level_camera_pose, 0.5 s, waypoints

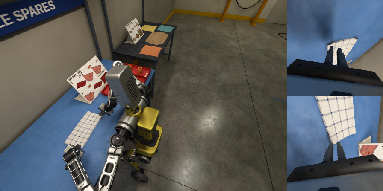R -359 946 653, -58 81 12, -76 -58 28, 13. L -471 946 355, -30 81 51, -81 -50 30, 13. Base. Camera 1005, 0 74 68, 100 0 0
R410736413442581512424442528013 L382737339470581551419450530013 B500500500

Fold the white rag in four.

R410732413448585510420448529013 L382733339472584546416456530013
